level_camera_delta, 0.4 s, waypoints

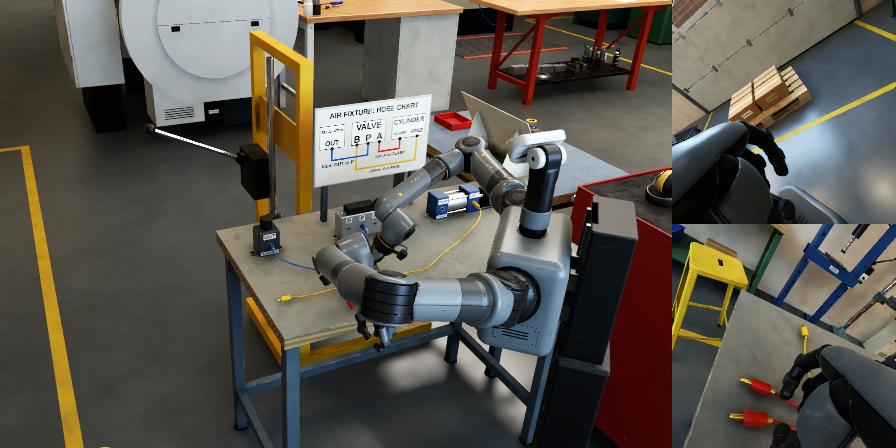R 98 1040 1534, 2 100 -5, -100 2 -4, 12, tips 17 26 107, 26 67 109, 6 44 75, -13 40 67. L 114 971 1217, -4 100 0, -66 -2 75, 13, tips 17 -26 108, 26 -67 109, 6 -43 75, -13 -40 67. Base. Camera 1070, 1 48 88, 100 -3 0

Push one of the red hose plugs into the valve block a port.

R494530506500499500499t500500500i500500500m500500500r500500499 L500501500500500501501t500500500i501500500m500499499r500499500 B499500500
